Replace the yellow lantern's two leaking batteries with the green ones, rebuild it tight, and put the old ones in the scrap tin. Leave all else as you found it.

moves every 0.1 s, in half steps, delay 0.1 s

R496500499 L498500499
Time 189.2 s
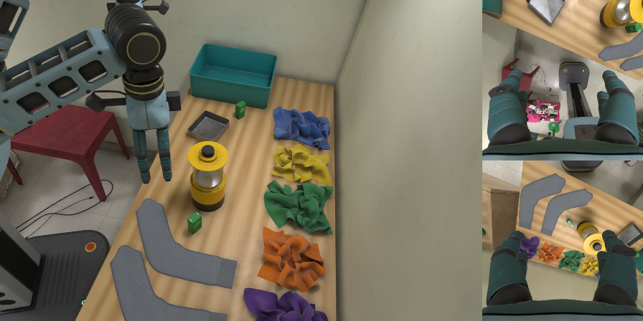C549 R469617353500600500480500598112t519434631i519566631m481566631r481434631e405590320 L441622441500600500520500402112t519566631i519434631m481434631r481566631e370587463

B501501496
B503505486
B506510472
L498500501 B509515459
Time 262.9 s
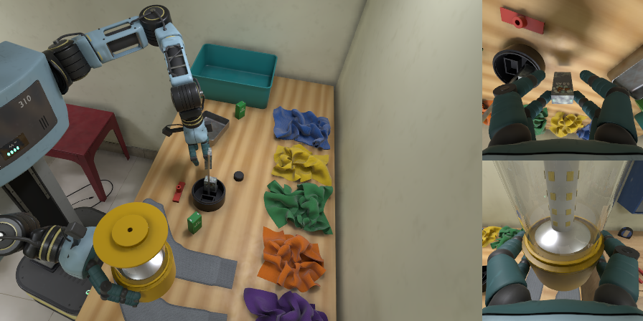C549 R467648309596526489489500401097t519444631i519558631m481557632r481444631e351653276 L486694421516599500493501600049t519532631i519467631m481477631r481523631e443628490

L529544537
L515534521501508498500
L506524510
L501512504
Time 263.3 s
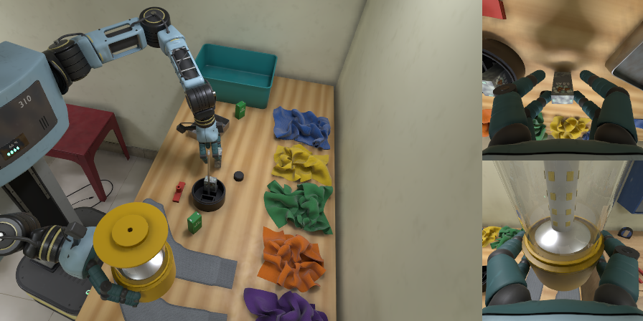C549 R467648309596526489489500401097t519444631i519558631m481557632r481444631e351653276 L491702427517599499502500600049t519532631i519467631m481477631r481523631e442631491

hold
hold
hold
Lm500495500r500505500
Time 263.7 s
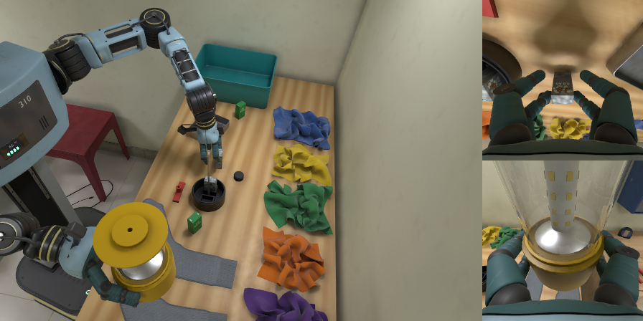C549 R467648309596526489489500401097t519444631i519558631m481557632r481444631e351653276 L492703428517599499502500600049t519532631i519467631m481477631r481523631e442631491

Lm500487500r500513500
Lm500486500r500514500
L498500499m500486500r500514500
Lm500496500r500504500
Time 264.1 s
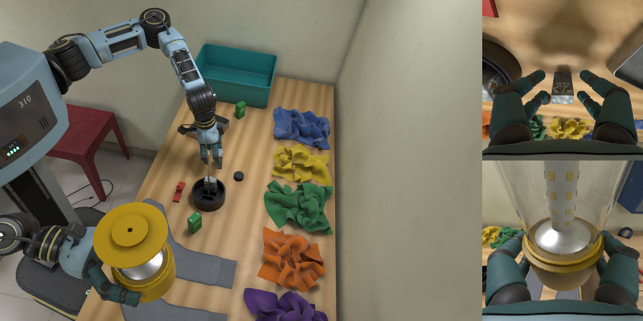C549 R467648309596526489489500401097t519444631i519558631m481557632r481444631e351653276 L492703428517599499502500600049t519532631i519467631m481464631r481536631e442631491

Lm500501500r500499500
hold
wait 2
L496486501m500501500r500499500
L490472499
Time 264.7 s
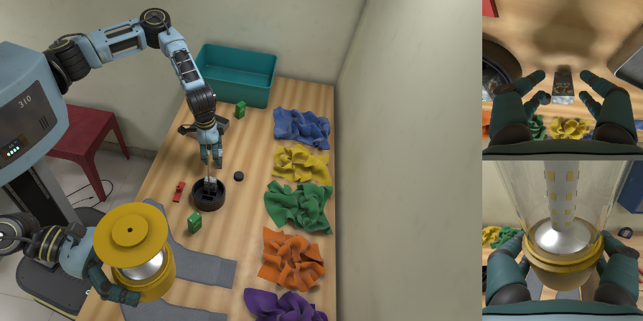C549 R467648309596526489489500401097t519444631i519558631m481557632r481444631e351653276 L492703427517599499502500600049t519532631i519467631m481465631r481535631e442631491

L476452491500506500500
L457442477500514500500
L439444450500526500500
L428456424500534500500e514474471
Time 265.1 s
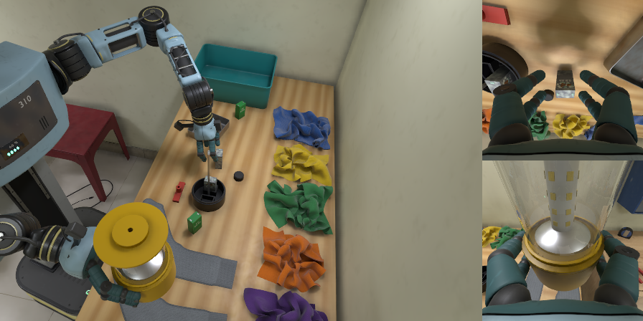C549 R467648309596526489489500401097t519444631i519558631m481557632r481444631e351653276 L487695425517598498507501600049t519532631i519467631m481465631r481535631e441629492

L432474395500540500500e531472442
L440488375500540500500e542472416
L452500360499540502500e548480395
L461506350499540502500e548486376
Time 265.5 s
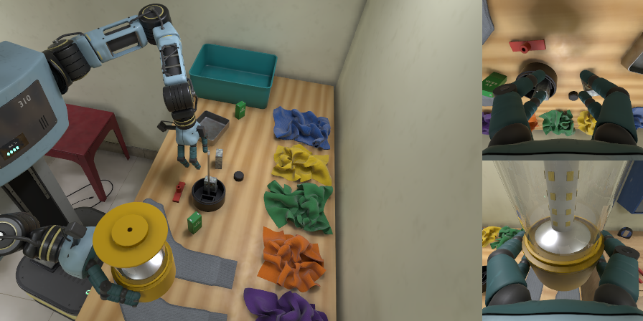C549 R467648309596526489488500401097t519444631i519558631m481557632r481444631e351653276 L477691408517598495529500596049t519532631i519467631m481465631r481535631e447624481

L478512350499540502500e541496370
L491514356498542499500e532508374
L506514377498540499500e521516388
L514514400496536499500e512516406
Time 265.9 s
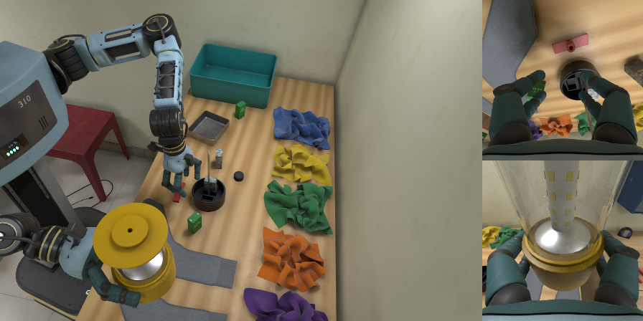C549 R467648308596526489488500401097t519444631i519558631m481557632r481444631e351653276 L474693383514599492550500587049t519532631i519467631m481465631r481535631e453624459

L518510430496528499500e506516433
L517508455496520499500
L513504477
hold
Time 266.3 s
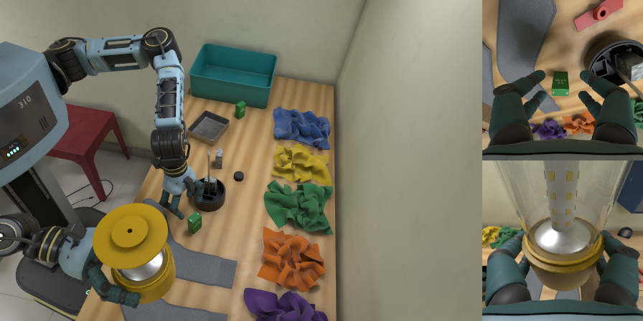C549 R467648308596526489489500401097t519444631i519558631m481557632r481444631e351653276 L476695371513599489563500578049t519532631i519467631m481465631r481535631e453626451

hold
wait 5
L499498504
hold
hold
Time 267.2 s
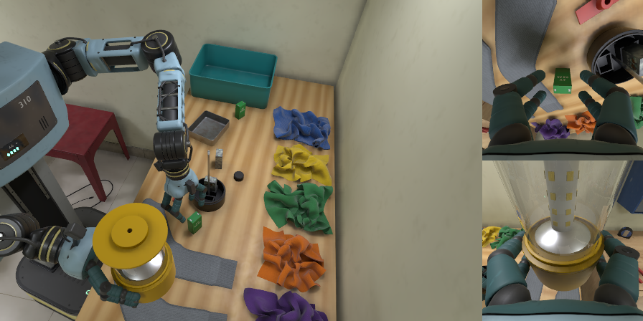C549 R467648308596526489489500401097t519444631i519558631m481557632r481444631e351653276 L477695370513599489564501577049t519532631i519467631m481465631r481535631e454627451

Ri501453498m501458498r501542498
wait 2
L499506502
L502514501
L504526499
L505536497
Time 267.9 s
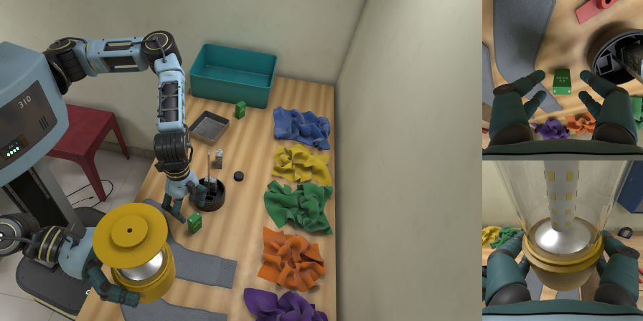C549 R467648308596526489489500401097t519444631i519558631m481557632r481444631e351653276 L478697370513599489564501577049t519532631i519467631m481465631r481535631e454628450

L504536499
L502528499
hold
L499506502
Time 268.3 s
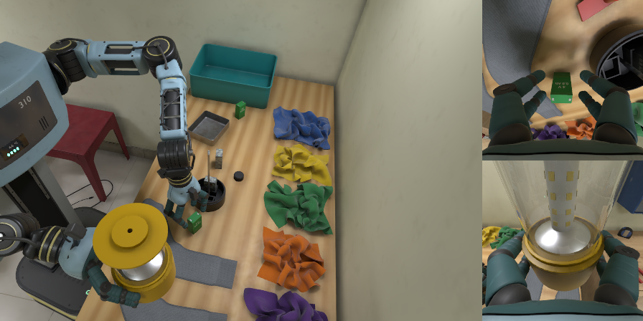C549 R467648308596526489489500401097t519444631i519558631m481557632r481444631e351653276 L478703370513599489564501577049t519532631i519467631m481465631r481535631e454630449

hold
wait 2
Lm500513500r500488500
Lm500515498r500485498
Lm500518497r500482497
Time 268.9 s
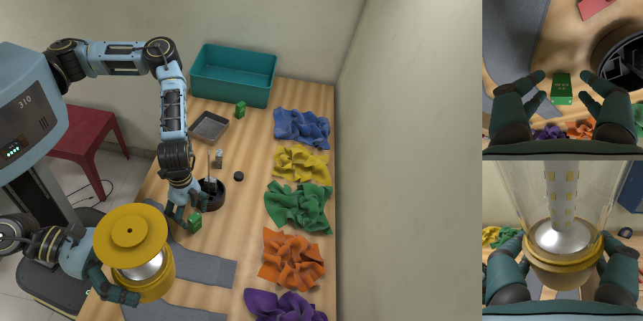C549 R467648308596526489489500401097t519444631i519558631m481557632r481444631e351653276 L478703370513599489564501577049t519532631i519467631m481471631r481530631e454631449

Lm500517495r500483495
Lm500517495r500483495
hold
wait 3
L499486502501498498500
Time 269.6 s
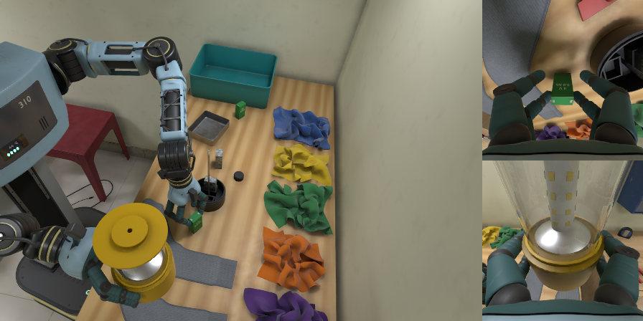C549 R467648308596526489489500401097t519444631i519558631m481557632r481444631e351653276 L479703370513599489564501577049t519532631i519467631m481477631r481523630e454631449

L499472504501494498500
L504452507500476500500
L511440513500454500500e494468498
L519436520500424500500e493466494
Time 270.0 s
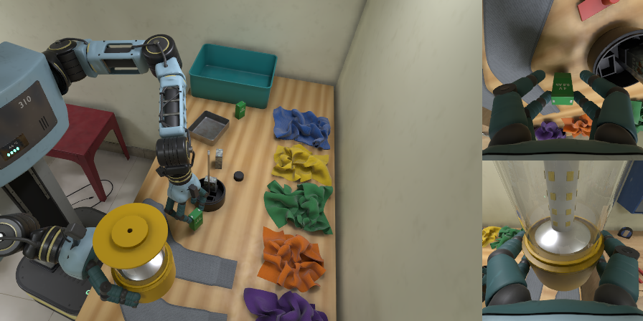C549 R467648308596526489489500401097t519444631i519558631m481557632r481444631e351653276 L479697370514599490554500584049t519532631i519467631m481477631r481523630e454628449

L526440524500398500500e492464485
L526452524500380500500e492472477
L523464523500370500500e492478469
L517474519500366500500e492486462
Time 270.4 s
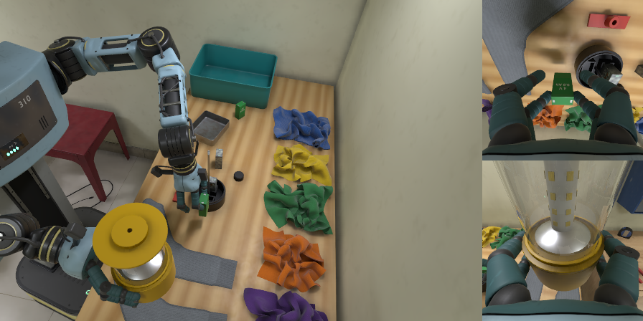C549 R467648308596526489489500401097t519444631i519558631m481557632r481444631e351653276 L484688374517599501493500600049t519532631i519467631m481477631r481523630e452622446

Ri501453498m501458498r501542498 L514482516501364498500e493494459
Ri501453498m501458498r501542498 L512490516501364498500e494500457
Ri501453498m501458498r501542498 L510496515501366498500e495504459
Ri501453498m501458498r501542498 L510504517500380500500e497508468
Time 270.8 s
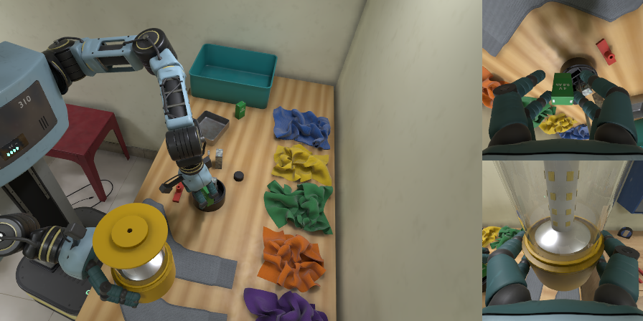C549 R467648308596526489489500401097t519444631i519558631m481557632r481444631e351653276 L487686377511599513424500565049t519532631i519467631m481477631r481523630e451621440

Ri501453498m501458498r501542498 L509508521501396498500
Ri501453498m501458498r501542498 L507512525501424498500
Ri501453498m501458498r501542498 L505514526501450498500
Ri501453498m501458498r501542498 L504514524
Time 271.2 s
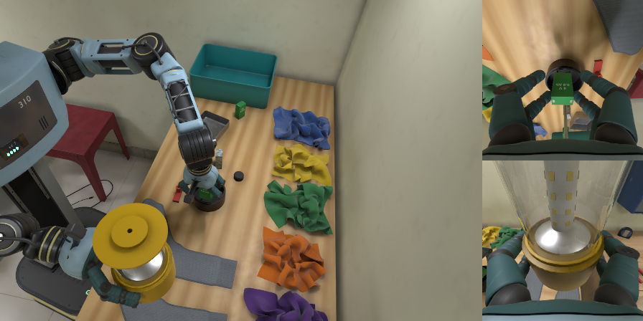C549 R467648308596526489489500401097t519444631i519558631m481557632r481444631e351653276 L488688380503598517402500521049t519532631i519467631m481477631r481523630e451623439

Ri501453498m501458498r501542498 L501510519
Ri501453498m501458498r501542498 L501506513
Ri501453498m501458498r501542498 L498502508500498500500
Ri501453498m501458498r501542498
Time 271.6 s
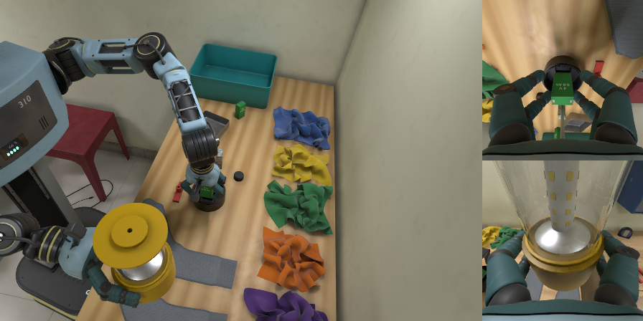C549 R467648308596526489489500401097t519444631i519558631m481557632r481444631e351653276 L489690382503598517401500516049t519532631i519467631m481477631r481523630e452623440

Ri501453498m501458498r501542498
Ri501453498m501458498r501542498
Ri501453498m501458498r501542498
Ri501453498m501458498r501542498 L499500502
Ri501453498m501458498r501542498 L499506502
Ri501453498m501458498r501542498 L498516501
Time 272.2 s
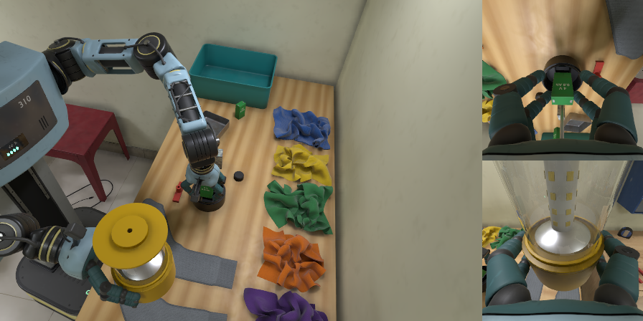C549 R467648308596526489489500401097t519444631i519558631m481557632r481444631e351653276 L489690382503598518401500516049t519532631i519467631m481477631r481523630e452624440

Ri501453498m501458498r501542498 L497526503
Ri501453498m501458498r501542498 L497532503
Ri501453498m501458498r501542498 L499534504
Ri501453498m501458498r501542498 L498534501
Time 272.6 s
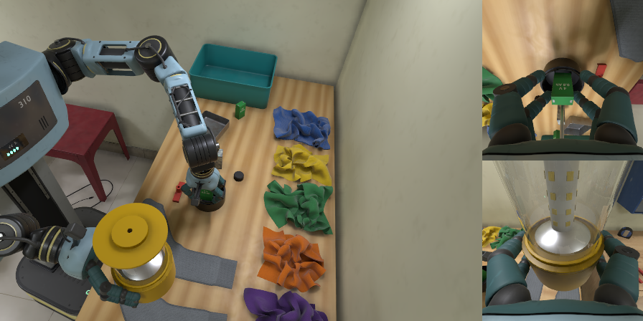C549 R467648308596526489489500401097t519444631i519558631m481557632r481444631e351653276 L488696382502598518401500516049t519532631i519467631m481477631r481523630e452626440

Ri501453498m501458498r501542498 L498532501
Ri501453498m501458498r501542498 L498528501
Ri501453498m501458498r501542498 L497522503
Ri501453498m501458498r501542498 L499514504
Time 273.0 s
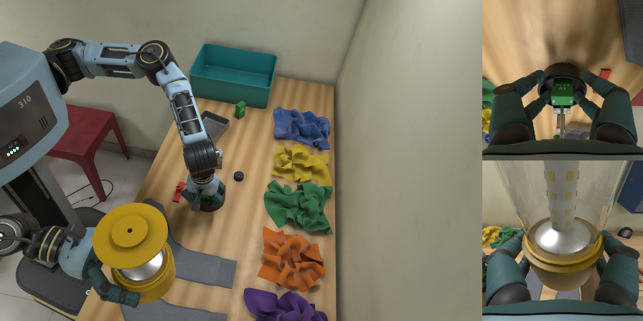C549 R467648308596526489489500401097t519444631i519558631m481557632r481444631e351653276 L488701382502598518401500516049t519532631i519467631m481477631r481523630e453629440

Ri501453498m501458498r501542498
Ri501453498m501458498r501542498
Ri501453498m501458498r501542498
Ri501453498m501458498r501542498
Ri501453498m501458498r501542498 L498498501
Ri501453498m501458498r501542498
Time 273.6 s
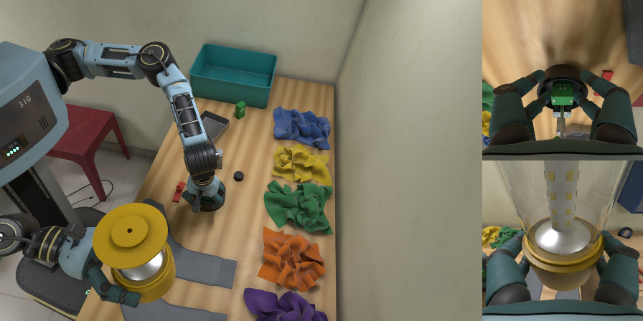C549 R467648308596526489489500401097t519444631i519558631m481557632r481444631e351653276 L488702383503598518401500516049t519532631i519467631m481477631r481523630e453629440

Ri501453498m501458498r501542498
Ri501453498m501458498r501542498 Lm500487500r500513500
Ri501453498m501458498r501542498
Ri501453498m501458498r501542498 Lm500486500r500514500
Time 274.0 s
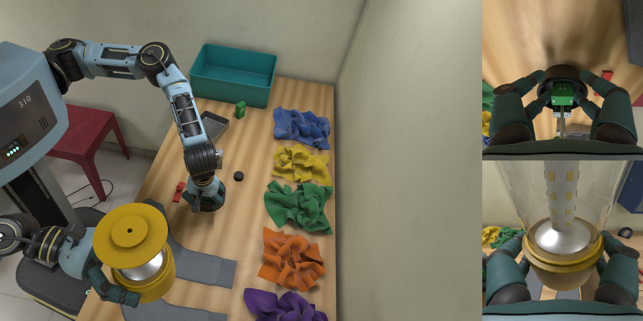C549 R467648308596526489489500401097t519444631i519558631m481557632r481444631e351653276 L488702382503598518401500516049t519532631i519467631m481474631r481526631e453629440

Ri501453498m501458498r501542498 L497500503m500490500r500510500
Ri501453498m501458498r501542498 Lm500498500r500502500
Ri501453498m501458498r501542498 Lm500502500r500498500
Ri501453498m501458498r501542498
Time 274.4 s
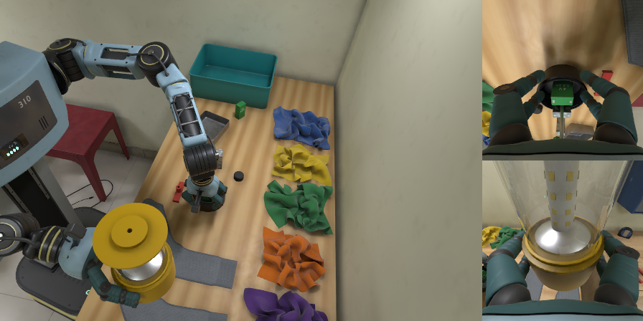C549 R467648308596526489489500401097t519444631i519558631m481557632r481444631e351653276 L488702382503598518401500516049t519532631i519467631m481464631r481536631e453629440

Ri501453498m501458498r501542498
Ri501453498m501458498r501542498
Ri501453498m501458498r501542498
Ri501453498m501458498r501542498 L499498502
Ri501453498m501458498r501542498
Ri501453498m501458498r501542498
Rt499535500i501453498m501458498r501542498
Ri501453498m501458498r501542498
Ri501453498m501458498r501542498 L498488499e496490491
Ri501453498m501458498r501542498 L494472498500502500500
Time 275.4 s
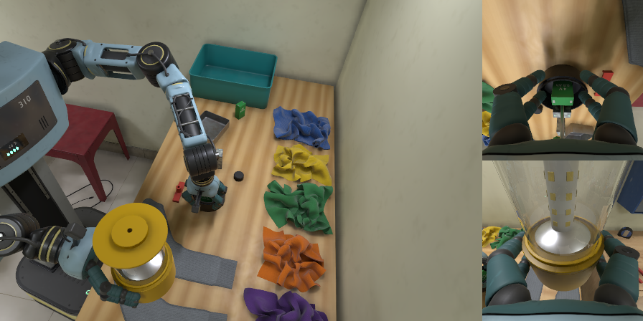C549 R467648308596526489489500401097t518444631i519558631m481557632r481444632e351653276 L488702382502598518401500516049t519532631i519467631m481465631r481535631e453629439

Ri501453498m501458498r501542498 L488452499500514500500
Rt500535500i501453498m501458498r501542498 L476436504500532500500
Ri501453498m501458498r501542498 L464436519500562500500
Ri501453498m501458498r501542498 L455446533500590500500
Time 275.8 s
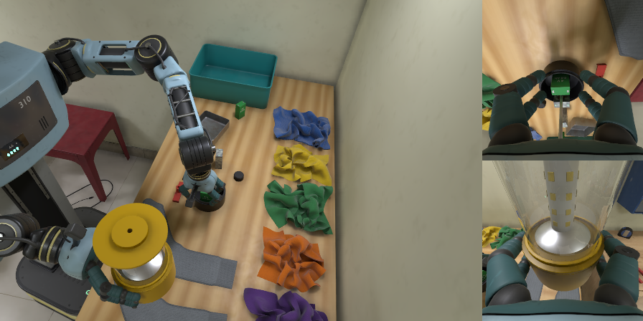C549 R467648308596526489489501401097t518444631i519558631m481557632r481444632e351653276 L485693382506598517405500532049t519532631i519467631m481465631r481535631e452623443

L456460546502614501500e497470584
L465472550502628501500e493476590
L479482552501634502500e493492590
L490490549501636502500e491504589
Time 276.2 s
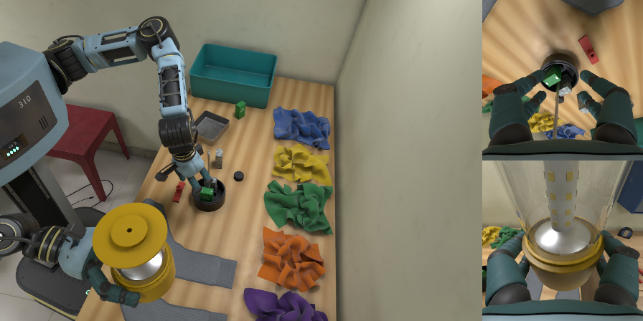C549 R467648308596526489489501401097t518444631i519558631m481557632r481444632e351653276 L480687390516598509447500585049t519532631i519467631m481465631r481534631e451619458

L501496548501638502500e490514587
L505498547502638501500e487518582
L510500546502638501500e485522577
L512502545502638501500e485526568
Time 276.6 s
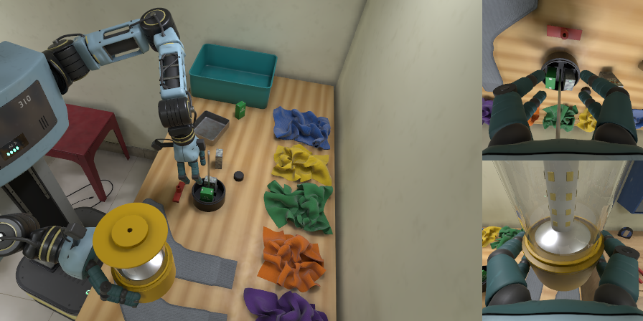C549 R467648308596526489489500401097t518444631i519558631m481557632r481444632e351653276 L481687397517598496525500597049t519532631i519467631m481466631r481534631e449621472

L520508541502638501500e486528556
L528514535500636500500e492528537
L536522529500634500500
L541526524500630500500
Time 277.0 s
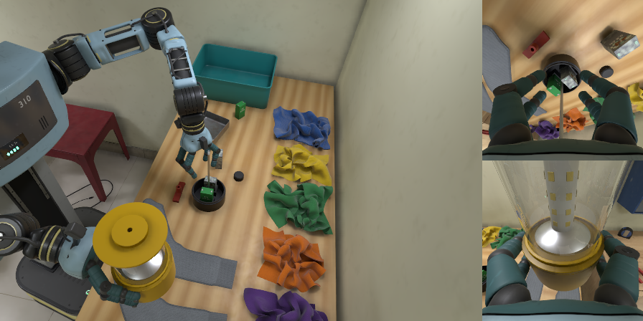C549 R467648309596526489489500401097t518444631i519558631m481557632r481444632e351653276 L485689403509598485586500551049t519532631i519467631m481466631r481534631e448626480

L540526520500616500500
L535524514500596500500
L526518510501570498500
L517512507501546498500
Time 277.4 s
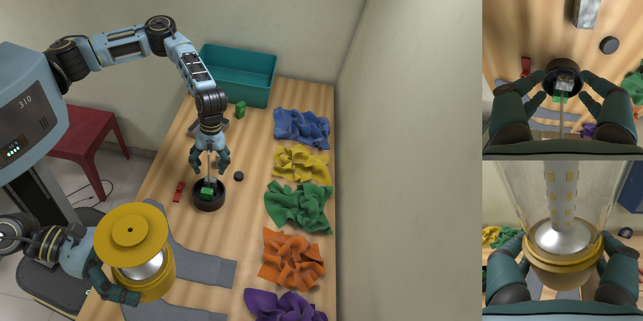C549 R467648309596526489489500401097t518444631i519558631m481557632r481444632e351653276 L491693405498598483600501493049t519532631i519467631m481466631r481534631e449631478

L509506505501526498500
hold
hold
hold
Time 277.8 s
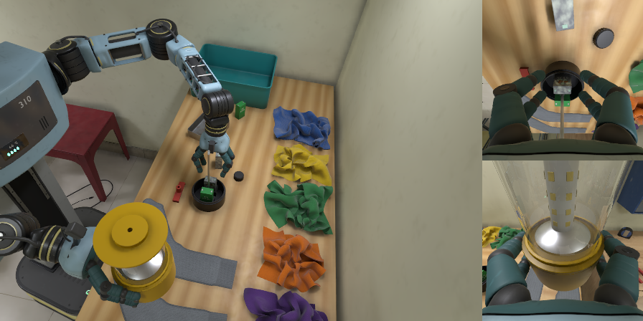C549 R467648308596526489489500401097t518444631i519558631m481557632r481444632e351653276 L493694406497599483598500482049t519532631i519467631m481466631r481534631e450632477

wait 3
L496506499
L497514497
L495526495e505504489
L496536493e506506487
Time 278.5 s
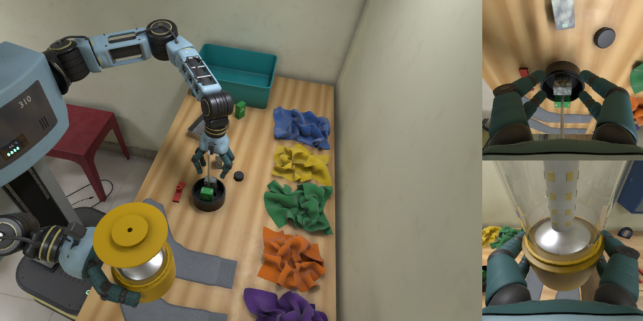C549 R467648308596526489489500401097t518444631i519558631m481557632r481444632e351653276 L492696405497599483598500482049t519532631i519467631m481466631r481534631e450632477

L496534493
L496528493
hold
hold
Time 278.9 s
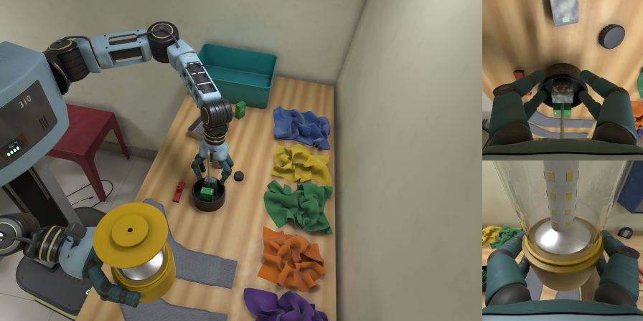C549 R467648308596526489489500401097t518444631i519558631m481557632r481444632e351653276 L492701404497599483598500482049t519532631i519467631m481466631r481534631e451633475

hold
hold
Lm500508500r500492500
Lm500508502r500492502
Lm500517497r500483497
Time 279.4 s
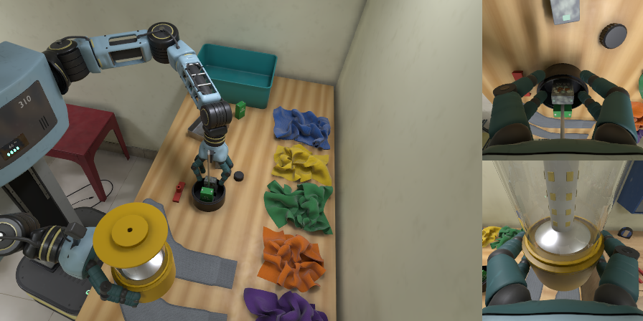C549 R467648308596526489489500401097t518444631i519558631m481557632r481444632e351653276 L492702404497599483598500482049t519532631i519467631m481470631r481530631e451633475

Lm500517496r500483496
Lm500517495r500483495
Lm500517495r500483495
L498498501
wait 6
L498494499
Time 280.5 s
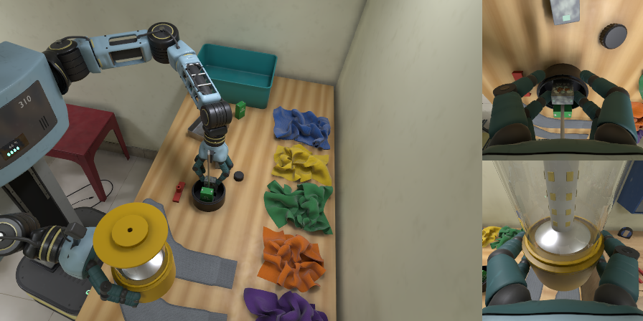C549 R467648308596526489489500401097t518444631i519558631m481557632r481444632e351653276 L492702404497599483598500482049t519532631i519467631m481477630r481523630e451633475

L498486499
L498466501
L498446501
L495426505498496499500
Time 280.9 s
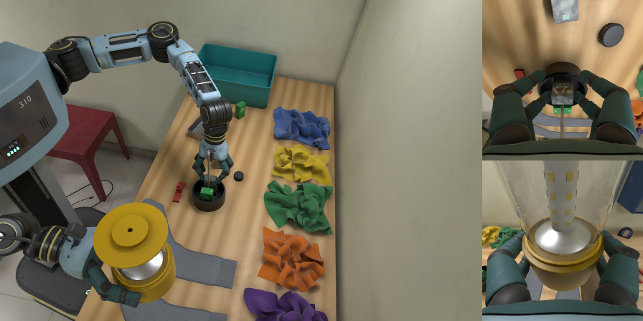C549 R467648308596526489489500401097t518444631i519558631m481557632r481444632e351653276 L492698404497599483598500482049t519532631i519467631m481477630r481523630e450632476

L492416508500490500500
L479428523500470500500e483472531
L468452541500446500500e473478551
L453488555499416502500e464490569
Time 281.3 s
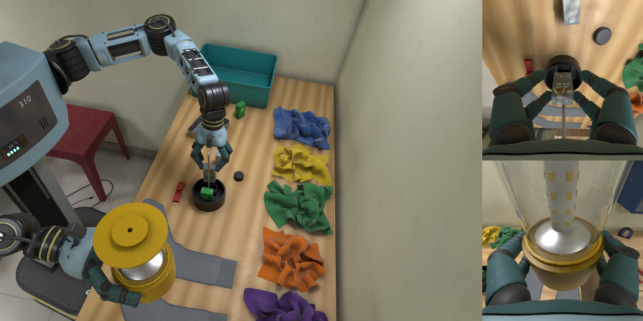C549 R467648308596526489489500401097t518444631i519558631m481557632r481444632e351653276 L490686407500599483600499497049t519532631i519467631m481477630r481523630e448628481

L444516565499392502500e458504575
L447534564499376502500e460510568
L455540558498370501500e467514551
L469540550498368501500e475510537
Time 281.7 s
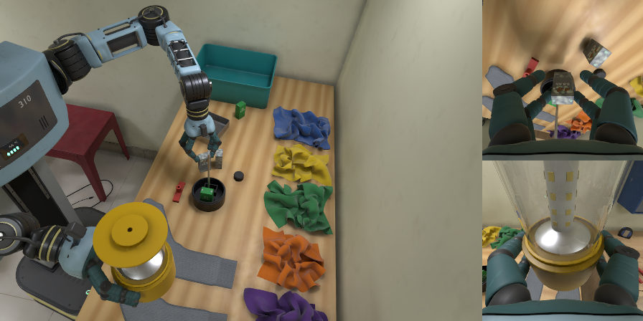C549 R467648309596526489489500401097t518444631i519558631m481557632r481444632e351653276 L482690417511598486581500559049t519532631i519467631m481477630r481523630e441629493

L483538547498370501500
L495536546499382502500
L503536542500400500500
L507536533500428500500
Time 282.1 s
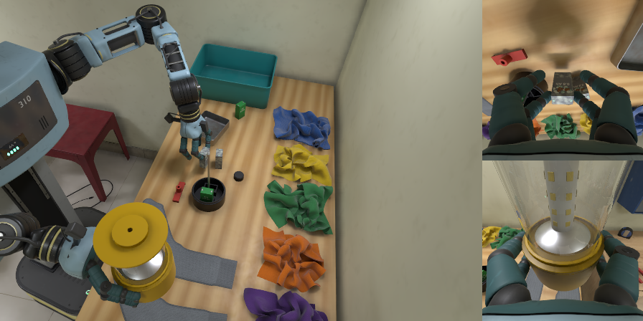C549 R467648309596526489489500401097t518444631i519558631m481557632r481444632e351653276 L481696425517598495524501597049t519532631i519467631m481477630r481523630e439631496

L506534523500452500500
L503530513
L500522506
hold
